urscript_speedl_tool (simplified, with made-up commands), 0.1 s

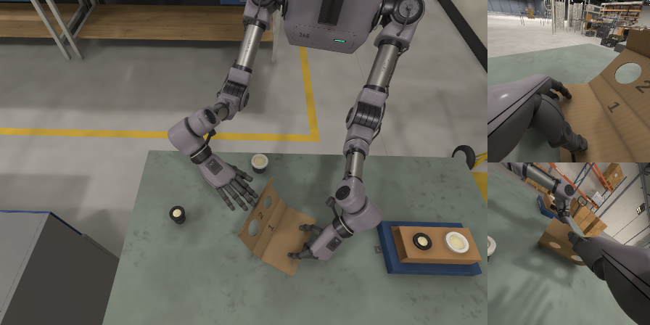R -44 773 414, 16 98 -14, 76 -21 -62, 28, tips 55 104 74, 30 141 100, 5 153 102, -20 145 98, -44 119 89. L 167 865 275, -55 78 28, 40 -5 92, 55, tips 17 2 124, 25 -92 126, 5 -44 74, -11 -40 66, -27 -38 60. Base. Camera 1777, 0 83 55, 100 0 0

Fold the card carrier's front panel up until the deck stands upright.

right: speedl(in_tool([0.039, 0.217, -0.008, 0.03, 0.03, 0.02]), a=5)
right: rq_move(177)
right: set_thumb([0.000, 0.000, 0.000])
right: set_index([0.000, 0.000, 0.000])
right: set_middle([0.000, 0.000, 0.000])
right: set_ring([0.000, 0.000, 0.000])
right: set_little([0.000, 0.000, 0.000])
left: speedl(in_tool([0.000, 0.000, 0.000, 0.00, 0.00, 0.00]), a=5)
left: rq_move(114)
left: set_thumb([0.000, 0.000, 0.000])
left: set_index([0.000, 0.000, 0.000])
left: set_middle([0.000, 0.000, 0.000])
left: set_ring([0.000, 0.000, 0.000])
left: set_little([0.000, 0.000, 0.000])
set_base([0.000, 0.000, 0.00])
